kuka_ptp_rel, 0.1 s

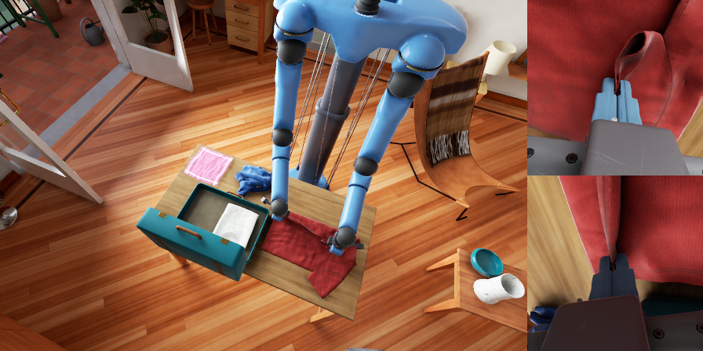R joints -21 20 55 6 -93 -70, 433 -57 27, -33 0 -95, 95 0 -33, 4. L joints 3 17 64 -1 -85 -92, 507 239 38, -9 1 -100, -100 -1 9, 5. Torso joints 802. Base. Camera 1011 34 1310, -50 -17 -85, -39 92 4

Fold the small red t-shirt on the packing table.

R: PTP_REL {A1 0.16, A2 0.87, A3 -1.81, A4 0.28, A5 0.11, A6 -0.30}
R: GRIP(5.8)
L: PTP_REL {A1 -0.03, A2 0.57, A3 -1.57, A4 -0.02, A5 0.72, A6 0.04}
L: GRIP(6.4)
